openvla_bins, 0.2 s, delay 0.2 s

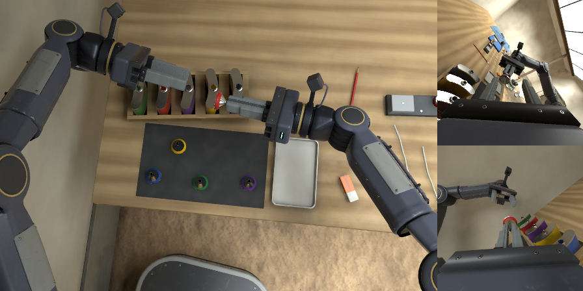R 29 -81 875, -96 -22 15, 27 -69 67, 7. L -71 -127 846, 96 27 9, -4 44 -90, 52. Camera 1030, 0 -20 -98

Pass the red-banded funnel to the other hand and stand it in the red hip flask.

123 121 120 131 121 129 0 130 128 128 125 131 127 122
